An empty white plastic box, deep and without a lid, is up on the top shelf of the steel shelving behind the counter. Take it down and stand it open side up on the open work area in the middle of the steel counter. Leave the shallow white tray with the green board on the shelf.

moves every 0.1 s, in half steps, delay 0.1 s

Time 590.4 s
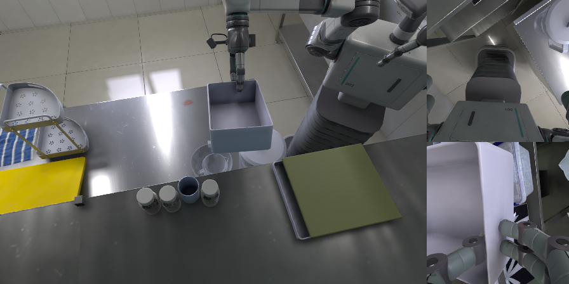C561 R517639375503569427500573569001t500491644i512508645m488508645e608618432 L636633381500600500410500544126t500575645i512426647m488426647e723611388

R472540594505520496500
R469554588506524497500e502496505
R470562577506526497500
R470570568506528497500
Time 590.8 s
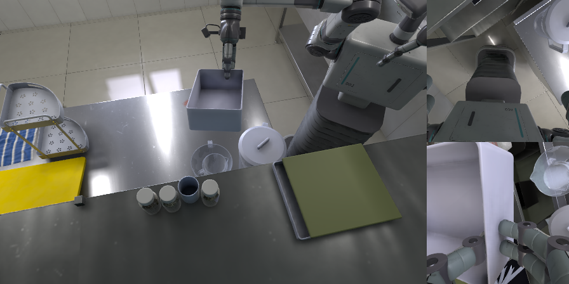C561 R510649394494571430512570570000t500491644i512508645m488508645e610616434 L636633381500600500410500544126t500575645i512426647m488426647e723611388

R471580562508530498500
R471584555508530498500
R471590550507530495500
R471588550507532495500e486518476
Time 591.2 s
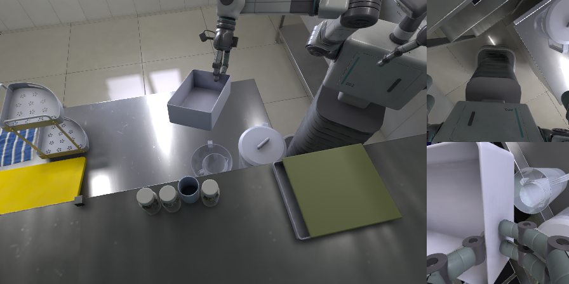C561 R503667407482575436529566569000t500491644i512508645m488508645e609619431 L636633381500600500410500544126t500575645i512426647m488426647e723611388

R472586548506532497500e485518478
R472588548508532498500e479522475
R472590548508530498500
R474588545506530497500
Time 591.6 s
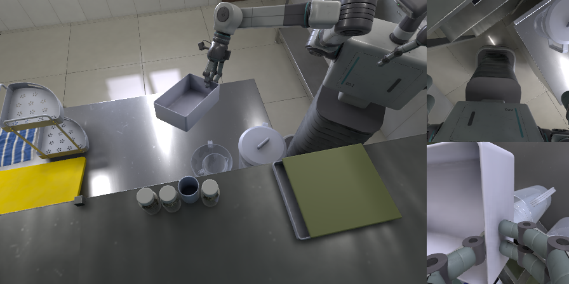C561 R496687417471579446547561564000t500491644i512508645m488508645e605622426 L636633381500600500410500544126t500575645i512426647m488426647e723611388

R472592544506530497500
R473592542506530497500
R475594541506530497500e462534477
R477596538506528497500e461534479
